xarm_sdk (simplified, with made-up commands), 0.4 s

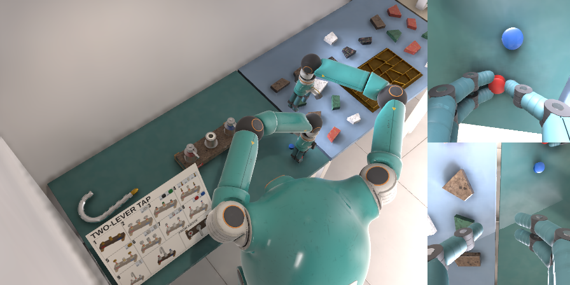R 540 -218 152, 1 0 -100, -46 89 -1, 39, tips 0 -28 146, 12 27 147, -12 28 147. L 378 -187 16, 0 0 -100, 51 -86 0, 12, tips 0 15 145, 12 -13 146, -12 -14 146. Base. Camera -382 400 1545, 51 -14 -85, -26 -97 1
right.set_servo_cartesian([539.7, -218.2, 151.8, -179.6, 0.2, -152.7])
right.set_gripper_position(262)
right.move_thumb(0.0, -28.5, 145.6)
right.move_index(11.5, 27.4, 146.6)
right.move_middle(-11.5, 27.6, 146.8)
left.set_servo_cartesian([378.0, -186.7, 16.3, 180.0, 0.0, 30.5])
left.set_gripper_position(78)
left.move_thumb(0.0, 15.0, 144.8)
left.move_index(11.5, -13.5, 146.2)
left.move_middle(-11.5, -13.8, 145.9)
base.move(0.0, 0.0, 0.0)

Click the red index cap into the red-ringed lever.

right.set_servo_cartesian([539.7, -218.1, 151.9, -179.6, 0.2, -152.7])
right.move_thumb(0.0, -27.7, 144.8)
right.move_index(11.5, 27.7, 146.5)
right.move_middle(-11.5, 27.7, 146.9)
left.set_servo_cartesian([383.2, -156.7, 36.2, 179.9, 0.0, 30.4])
left.set_gripper_position(0)
left.move_thumb(0.0, 0.7, 138.7)
left.move_index(11.5, -1.5, 141.4)
left.move_middle(-11.5, -3.9, 142.1)
base.move(-0.1, 0.2, 0.0)
